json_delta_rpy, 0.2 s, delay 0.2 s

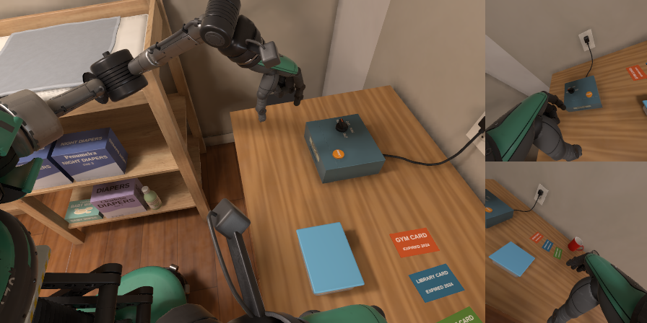R 581 -133 253, 0 0 -100, 100 0 0, 96, tips 15 -12 123, 21 106 124, 4 106 125, -13 107 122, -28 104 102. L 618 280 230, -3 -12 -99, -91 -40 7, 50, tips 15 -2 124, 15 -91 125, 6 -44 75, -10 -40 66, -21 -39 60. Camera 510 -149 625, 2 61 -79, 99 -15 -9

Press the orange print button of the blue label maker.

{"right": {"position": {"x": 0.0, "y": 0.1, "z": 0.0}}, "left": {"position": {"x": 31.5, "y": -15.9, "z": -22.5}, "rotation": {"roll": -1.5, "pitch": 0.2, "yaw": 6.3}, "grip": 0.53}}
